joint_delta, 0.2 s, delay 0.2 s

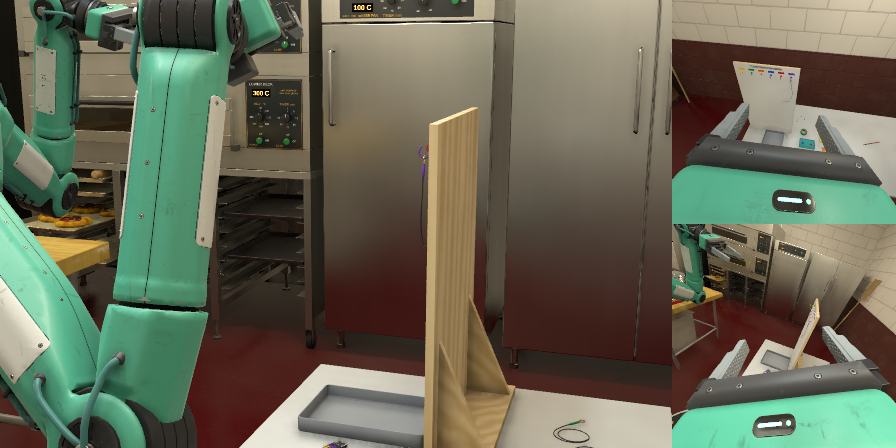R joints 33 37 19 135 -78 82 -29, 434 -235 718, 43 89 -15, 84 -34 42, 110. L joints 28 52 38 139 -91 92 8, 415 364 737, 84 -46 -29, -51 -85 -14, 99. Torso joints 890. Camera 226 -1181 725, 31 93 -21, 95 -31 -1

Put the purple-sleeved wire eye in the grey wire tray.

R499500501501500500500500 L492456346494366407488485
